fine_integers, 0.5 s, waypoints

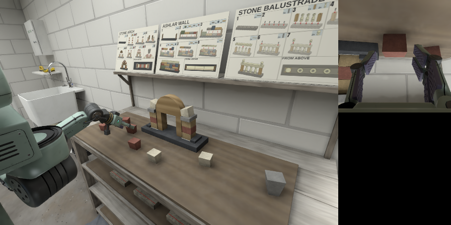R 687 314 76, 75 13 -65, -17 99 0, 71. Base. Camera 186 -469 498, 70 61 -37, 64 -77 -7
68739,31449,7555,-1957,22715,934,7096,0,0,0

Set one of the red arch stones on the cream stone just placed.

71314,31965,5374,-2027,22636,1034,5802,14,29,1
